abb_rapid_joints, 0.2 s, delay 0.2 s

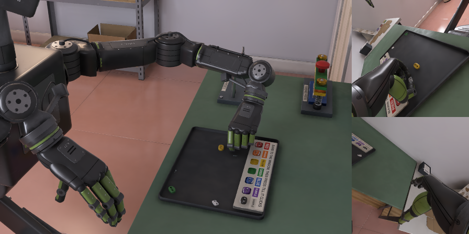R joints 114 72 -75 127 -92 95 -125, 384 -274 211, 0 0 -100, 100 0 0, 96, tips 15 -12 123, 21 106 124, 4 106 125, -13 107 122, -28 104 102. L joints 86 45 -89 57 127 -87 -91, 536 283 1, 0 -3 -100, 18 98 -3, 5, tips 17 -32 106, 18 -60 108, 7 -43 73, -10 -40 65, -22 -39 59. Torso joints 246. Base. Camera 745 -843 789, -28 81 -52, 94 33 0
T_ROB_R: MoveAbsJ [114.2,72.0,-74.8,127.4,-91.6,94.7,-125.4], vmax, fine, tool0;
T_ROB_R: g_MoveTo 96.0;
T_ROB_R: Set_thumb [14.9,-12.0,123.1];
T_ROB_R: Set_index [21.1,105.6,124.2];
T_ROB_R: Set_middle [4.0,106.3,125.3];
T_ROB_R: Set_ring [-12.5,106.7,121.6];
T_ROB_R: Set_little [-28.1,104.4,102.2];
T_ROB_L: MoveAbsJ [86.3,45.0,-89.0,57.0,127.2,-86.5,-91.0], vmax, fine, tool0;
T_ROB_L: g_MoveTo 5.3;
T_ROB_L: Set_thumb [17.4,-31.5,106.5];
T_ROB_L: Set_index [18.0,-60.4,108.1];
T_ROB_L: Set_middle [6.7,-43.3,73.1];
T_ROB_L: Set_ring [-9.7,-40.2,65.3];
T_ROB_L: Set_little [-21.5,-39.1,58.8];
Set_torso [245.9];
Set_base [0.0,0.0,0.0];

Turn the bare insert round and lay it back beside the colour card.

T_ROB_L: g_MoveTo 0.0;
T_ROB_L: Set_thumb [18.4,-36.5,104.5];
T_ROB_L: Set_index [19.0,-55.4,106.1];
T_ROB_L: Set_middle [6.7,-43.4,68.9];
T_ROB_L: Set_ring [-9.7,-40.2,60.6];
T_ROB_L: Set_little [-20.5,-40.1,54.5];
Set_base [-0.1,-0.1,0.0];
